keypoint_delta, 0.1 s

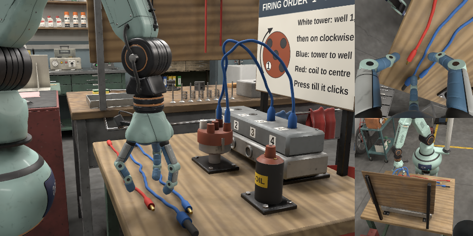R -55 273 660, 1 100 1, 94 -1 35, 68, tips 0 -42 146, 36 21 147, -36 21 147. Base. Camera 326, 0 21 98, 100 1 0

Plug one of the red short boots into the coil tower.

R500506499504500503496500500t500503500i498499500m502499500 B500500500
